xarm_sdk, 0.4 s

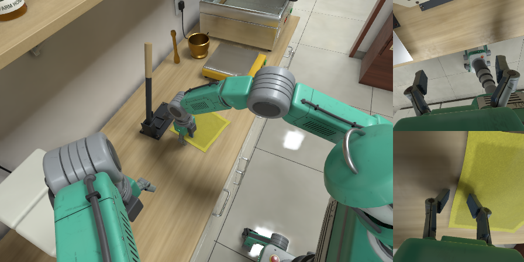R 630 -218 12, -1 -4 -100, -17 -98 4, 37. L 495 190 348, 0 0 -100, 0 -100 0, 116. Base. Camera 291 241 828, 32 -50 -80, -87 -48 -4
right.set_servo_cartesian([630.3, -218.4, 12.5, 177.7, 0.1, -9.8])
right.set_gripper_position(275)
left.set_servo_cartesian([495.0, 190.2, 348.4, 180.0, 0.1, 0.0])
left.set_gripper_position(850)
base.move(0.0, 0.0, 0.0)

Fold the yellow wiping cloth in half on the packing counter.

right.set_servo_cartesian([628.9, -222.0, 8.0, 177.9, 0.4, -9.8])
right.set_gripper_position(136)
left.set_servo_cartesian([495.4, 189.9, 348.3, 180.0, 0.1, 0.0])
base.move(0.1, 0.2, 0.0)
